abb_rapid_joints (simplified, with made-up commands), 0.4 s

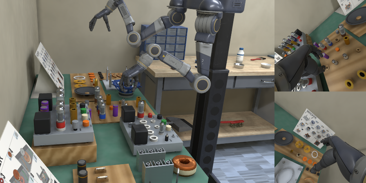R joints 11 63 23 89 -4 -115 -32, 541 -377 375, 0 0 -100, 100 0 0, 96, tips 15 -12 123, 21 106 124, 4 106 125, -13 107 122, -28 104 102. L joints 34 7 -43 113 -2 -82 10, 458 170 141, 0 1 -100, -100 -1 0, 32, tips 15 -24 124, 24 -70 125, 6 -70 125, -10 -41 66, -21 -39 59. Torso joints 694. Base. Camera 774 1480 595, -25 -91 -33, -97 25 6
T_ROB_R: MoveAbsJ [11.0,62.6,23.5,88.9,-4.5,-115.3,-31.8], v10, fine, tool0;
T_ROB_R: g_MoveTo 96.0;
T_ROB_R: Set_thumb [15.0,-12.0,123.1];
T_ROB_R: Set_index [21.1,105.6,124.2];
T_ROB_R: Set_middle [4.0,106.3,125.3];
T_ROB_R: Set_ring [-12.5,106.7,121.6];
T_ROB_R: Set_little [-28.1,104.4,102.2];
T_ROB_L: MoveAbsJ [33.8,7.5,-42.5,113.2,-1.7,-82.2,10.4], v10, fine, tool0;
T_ROB_L: g_MoveTo 31.7;
T_ROB_L: Set_thumb [15.2,-23.6,124.0];
T_ROB_L: Set_index [23.9,-70.3,125.3];
T_ROB_L: Set_middle [5.8,-70.3,125.1];
T_ROB_L: Set_ring [-10.1,-40.6,66.3];
T_ROB_L: Set_little [-21.4,-39.2,59.3];
Set_torso [694.2];
Set_base [0.0,0.0,0.0];

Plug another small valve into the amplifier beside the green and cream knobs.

T_ROB_R: Set_thumb [14.9,-12.0,123.1];
T_ROB_L: MoveAbsJ [31.6,3.4,-43.8,105.8,-5.9,-72.1,12.9], v150, fine, tool0;
T_ROB_L: g_MoveTo 31.9;
T_ROB_L: Set_thumb [15.3,-23.2,124.0];
T_ROB_L: Set_index [23.9,-70.4,125.2];
T_ROB_L: Set_middle [5.8,-70.4,125.1];
T_ROB_L: Set_ring [-10.1,-40.6,65.9];
T_ROB_L: Set_little [-21.1,-39.3,58.9];
Set_base [0.2,0.1,0.0];
